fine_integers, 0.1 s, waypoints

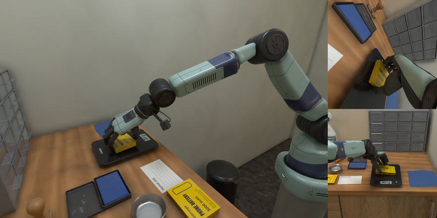R 743 211 41, 34 -30 -89, 72 69 5, 71, tips 15 5 124, 22 90 125, 4 91 125, -12 84 122, -27 86 109. Camera 474 701 368, 21 -91 -35, -98 -22 -1
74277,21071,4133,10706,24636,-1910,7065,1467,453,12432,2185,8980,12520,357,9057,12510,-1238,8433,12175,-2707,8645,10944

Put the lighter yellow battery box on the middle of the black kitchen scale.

74271,21069,3478,10715,24647,-1940,5682,1574,1820,12437,2116,7998,12522,398,8591,12502,-1241,8416,12173,-2703,8730,10948
